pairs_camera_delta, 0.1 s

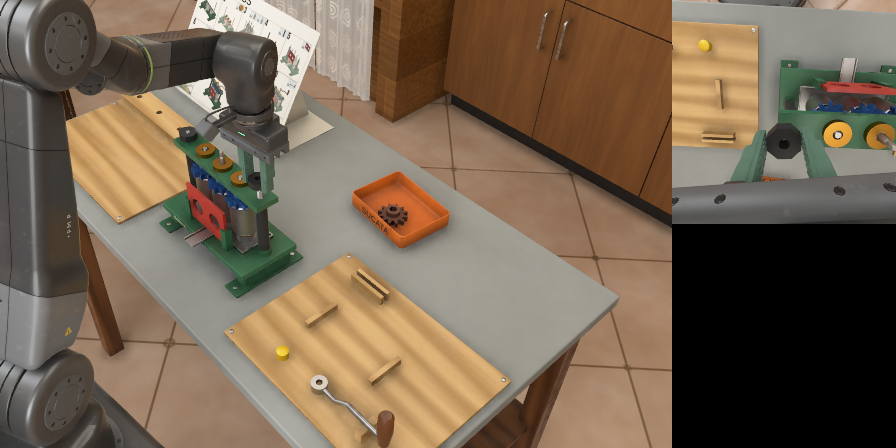R -131 -74 1198, -1 73 68, -76 -45 47, 35. Base. Camera 994, 1 -73 -68

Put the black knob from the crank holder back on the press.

position x=+0 y=-3 z=+18 rotation rx=+0.2 ry=-3.3 rz=-2.9 grip=-10 | base forward=+0 left=+0 turn_left=+0.0
